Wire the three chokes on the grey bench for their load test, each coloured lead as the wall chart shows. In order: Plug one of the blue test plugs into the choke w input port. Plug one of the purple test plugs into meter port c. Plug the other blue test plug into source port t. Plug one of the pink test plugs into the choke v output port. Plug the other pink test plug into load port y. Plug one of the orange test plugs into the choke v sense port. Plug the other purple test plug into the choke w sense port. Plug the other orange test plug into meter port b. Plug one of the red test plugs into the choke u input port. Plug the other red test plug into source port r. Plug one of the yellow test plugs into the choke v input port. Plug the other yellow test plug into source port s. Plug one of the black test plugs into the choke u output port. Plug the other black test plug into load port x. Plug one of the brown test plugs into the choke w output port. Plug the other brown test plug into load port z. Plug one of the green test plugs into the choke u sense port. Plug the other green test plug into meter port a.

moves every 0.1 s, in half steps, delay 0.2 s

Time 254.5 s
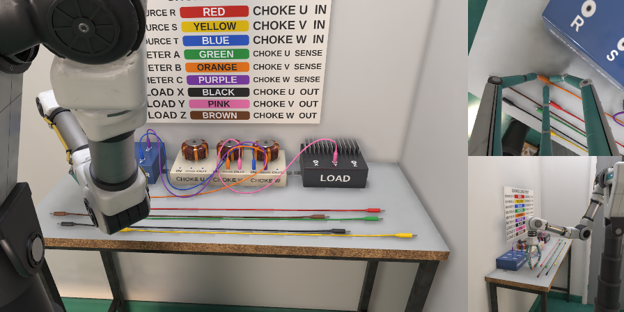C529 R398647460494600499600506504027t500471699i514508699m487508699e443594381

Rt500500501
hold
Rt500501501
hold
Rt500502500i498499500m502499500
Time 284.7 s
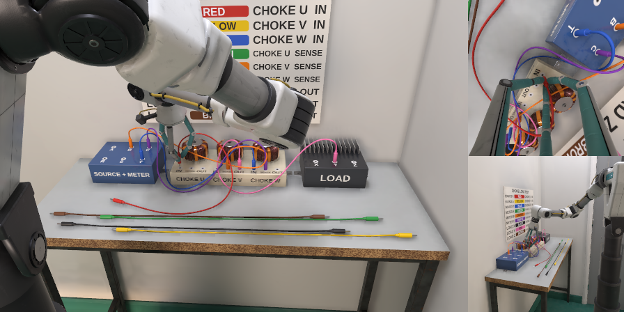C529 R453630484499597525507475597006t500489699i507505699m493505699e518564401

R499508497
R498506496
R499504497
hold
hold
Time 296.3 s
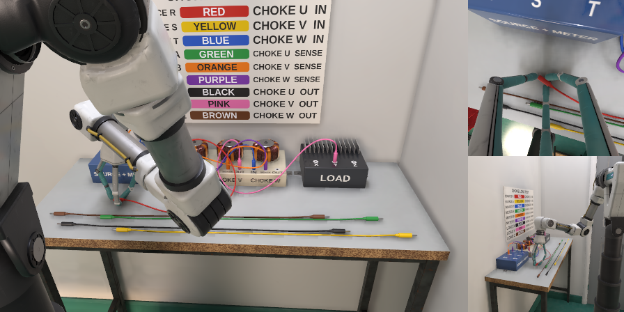C529 R412648456483598507591518462021t500472700i512498699m490505700e479595380

R499498497502500504500i496512500m502500499
R500498496504500509500i495510500e505508475
R503500495507500516500i497505500m503499499e504514454
R504500493510500522500i501497500m501499500e499520439
R506500494509500520500i504490500e497516442
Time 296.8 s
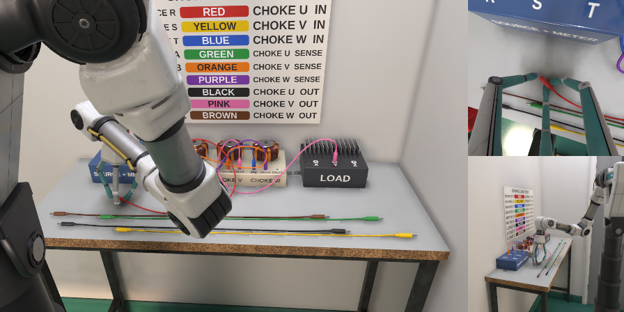C529 R412648456480598508590522462023t500471700i506513699m491506699e479596377

R502500497506500513500i506485500m499500500
Ri506486500
Ri500499500
Ri497506500
Ri496508500
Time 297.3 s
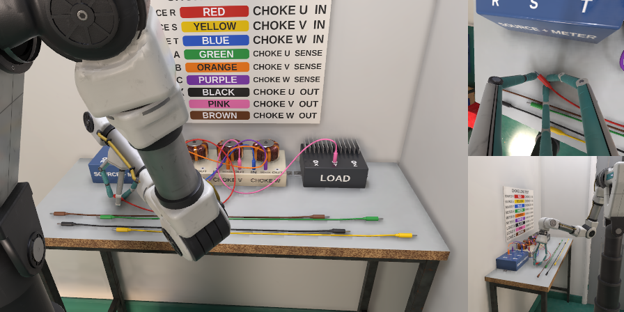C529 R412648456470594513587533463022t500471700i513498699m491505699e479599369

R499498497502500504500
R503498495506500513500
R506498494508500521500
R507498492511500525500
R508498495511500528500
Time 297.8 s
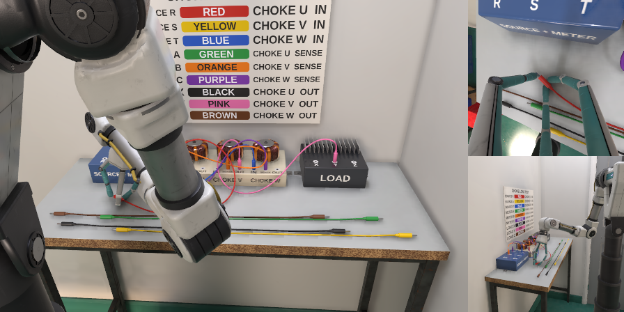C529 R412648456467593514586536464021t500471700i510505700m490505699e480599368

R505500496511500528500
R507500497511500528500
R505500496511500528500
R506500494512500526500
R506500494512502526500
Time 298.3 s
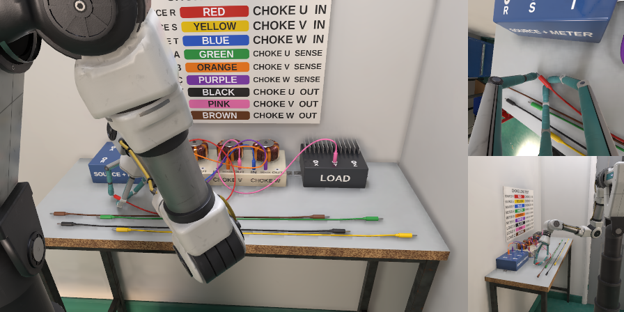C529 R413647456449584521577555468021t500471700i510505700m490505699e486599357

R506500494511502528500
R505502496513500529500e530492465
R505502496510500522500
R502500497506500513500
R499498497
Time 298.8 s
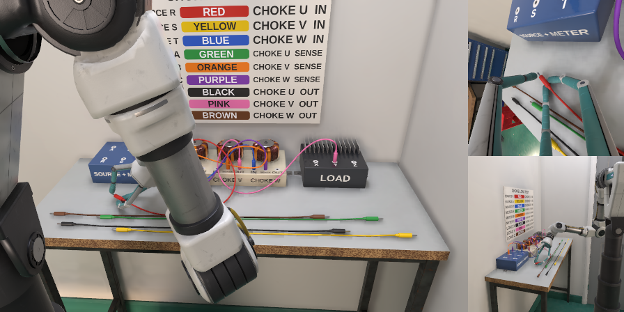C529 R413647455432568529562574474021t500471700i509505700m490505699e492598347

hold
hold
Rt500504500i498499500m502499500
Rt500512500
Rt500512500
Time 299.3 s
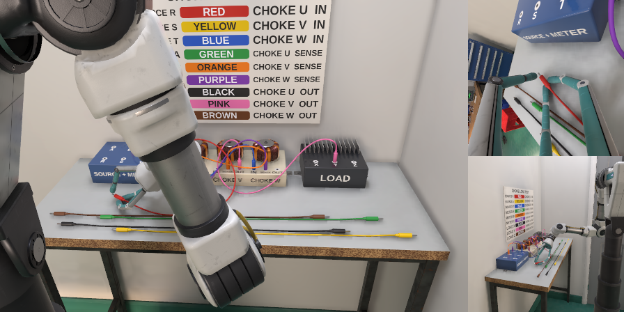C529 R413647455430565530559576475021t500471700i509505700m490505699e492598346

Rt500511500i498499499m503499500
Ri497498499m504499500
Rt500505500i495497499m505498500
Rt500505499i494497498m505498499
Rt500506498i493496497m505498498
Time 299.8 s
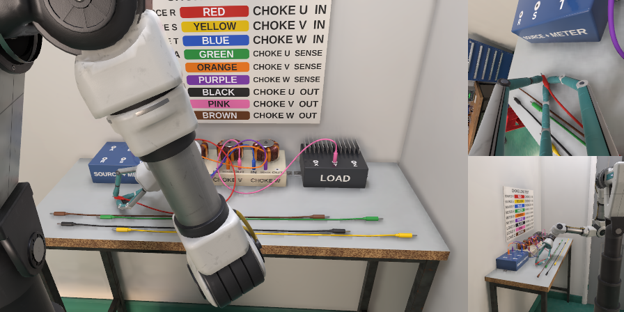C529 R413647455430565530559576475010t500486700i509505700m492505700e492598346

Rt500506498i493496497m505497497
Ri493495496m505497496
Rt500505498i492494496m505497496
hold
hold
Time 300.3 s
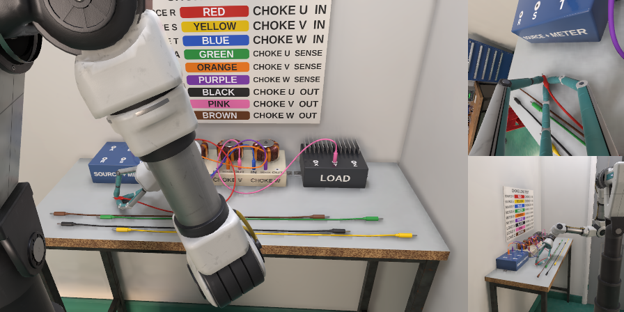C529 R413647455430565530559576475008t500487700i508505700m492505700e492598346

R498484499t500502499i499499499m501500500
R498468499t500506498i493495497m506497498
R497454501499494497500t500511496i487492494m512493495
R495446504499488495500t500512496i484490493m515491494
R492446509495478488500m514492494
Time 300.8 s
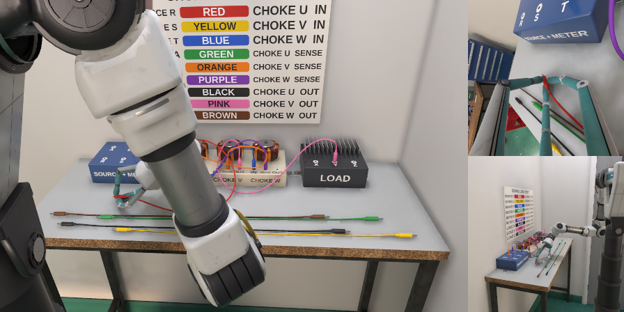C529 R413645455430565530559576475008t500487699i508506699m492505699e493598346

R487446513494472483500
R487448518493466480500i486490494
R487450518494462478500
R487452518495460476500
R485450517495460476500
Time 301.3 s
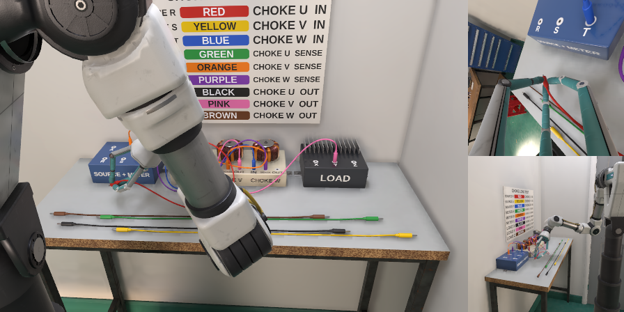C529 R412633457433573515571569485006t500488699i506505699m493504698e497594366

R484450516498460476500
R483452518498460476500
R479456520501460475500
R477460523503460476500
R473464526504460477500
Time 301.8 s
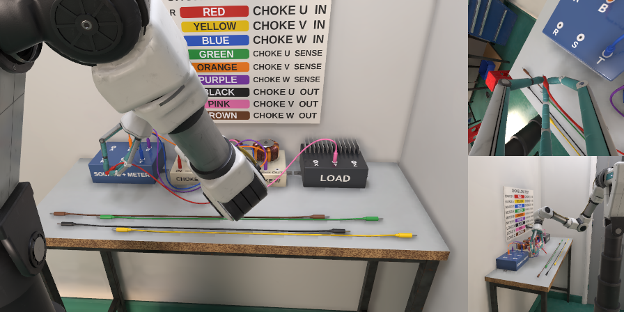C529 R410624460446584494584554507006t500488699i506505699m493504698e493587391

R472466528504460477500i487489493m514493494e469442595
R469466528507460476500e480426600
R470468531509462477500e486416598
R471470529511462478500e480418588
R471470529511462478500e474418580
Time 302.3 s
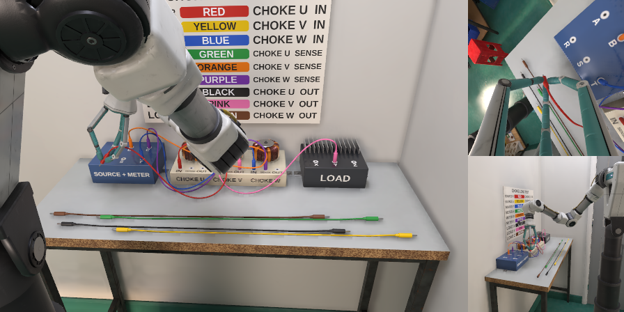C529 R405617466465592484586538535006t500488699i507505699m493504698e487573412

R470470527512462479500e467422571
R470468527514462480500e468420565
R470470527514460480500e461432554
R470470527516460481500e457442544
R470470524516460484500e459440541
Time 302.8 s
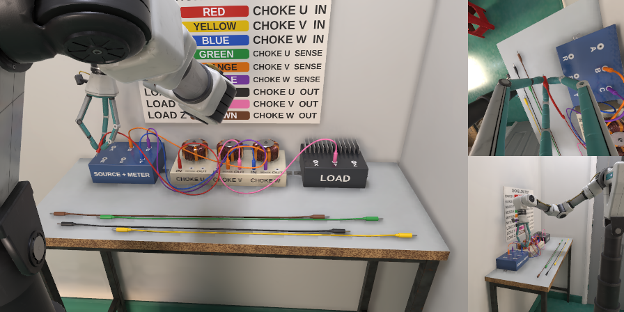C529 R400612473486598485576521562006t500488699i506505698m493504698e480556428

R471470525518462485500e467440536
R474472524518462485500e466448529
R475476522520462486500e466462522
R478486522520460486500i487488494m514494494
R483500520522460487500
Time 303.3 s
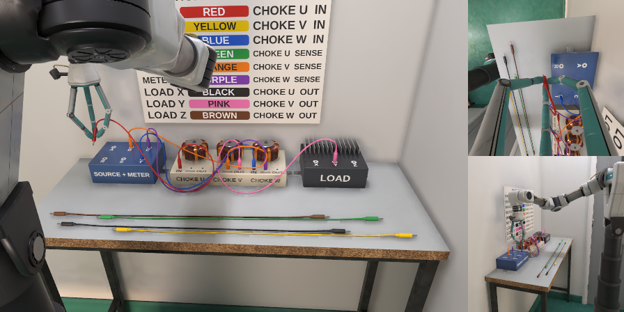C529 R396606480501600495556503583006t500488699i506505698m493504698e471545435

R489516519523460488500
R494526518524462491500
R499534518523462493500
R501538514522464494500t500512496i485491494m513492495
R500542512519468495500
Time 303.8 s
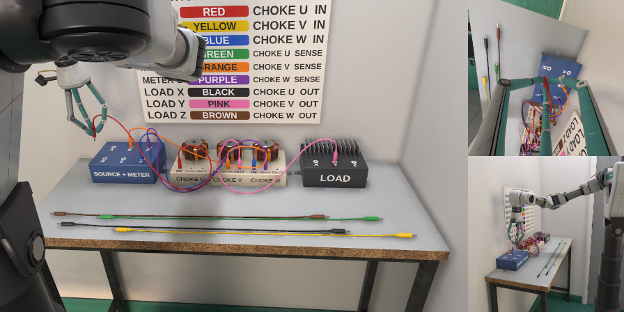C529 R393607485509599511531486594006t500488699i507505699m493504698e469543436

R499544509516474496500
R499544506511482497500
R501538503
R500524500
hold
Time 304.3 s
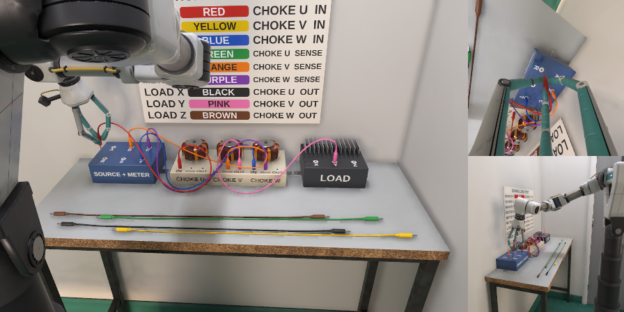C529 R394617490508596526508473596006t500488699i506505699m492504699e472547434

hold
hold
R497506498498500499500t500514495i484489492m516491493
R495512497498500496500t500515494i482488491m518490491
R493516496t500516494i482487491m519490491e485498502
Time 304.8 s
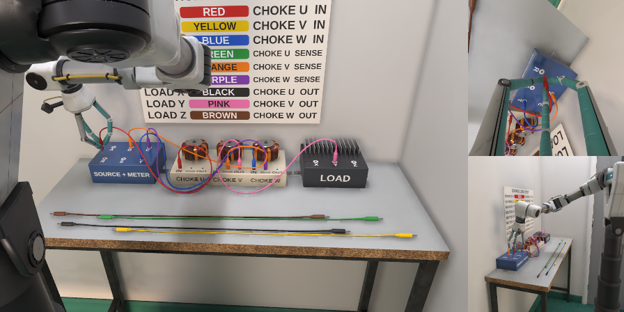C529 R394620490508596527507472596006t500488699i506505699m492504699e472548434

R495516497499502495500
R497512498
R498510499
R500508500
R500508500
